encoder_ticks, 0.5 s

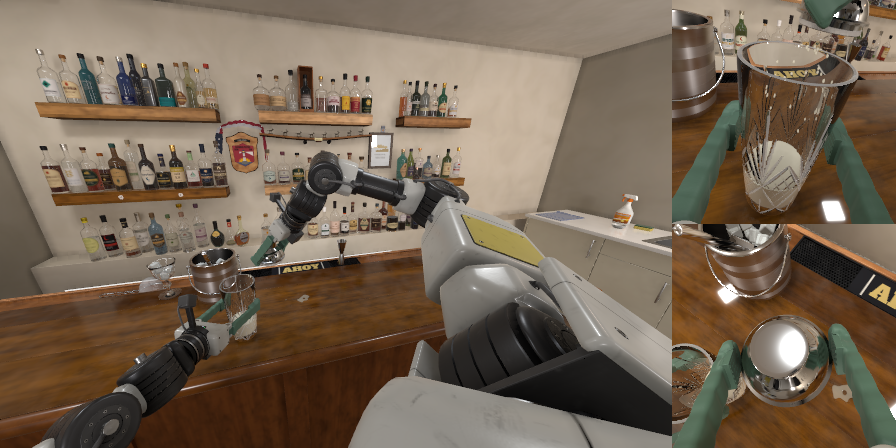R joints 140 73 -103 108 -71 -9 -56, 611 -518 207, 65 -2 -76, -1 -100 1, 86. L joints 81 -14 -76 60 -11 -8 -122, 604 -388 108, 36 -92 -17, -93 -36 0, 78. Torso joints 540. Camera 118 -80 519, 48 -82 -33, -86 -50 0
3638,2883,880,3274,1237,1942,1407,86,2967,1888,1182,2735,1928,1953,658,78,540

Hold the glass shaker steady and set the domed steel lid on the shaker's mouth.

3682,2829,907,3445,1170,1960,1598,60,2968,1888,1182,2735,1926,1951,659,60,540
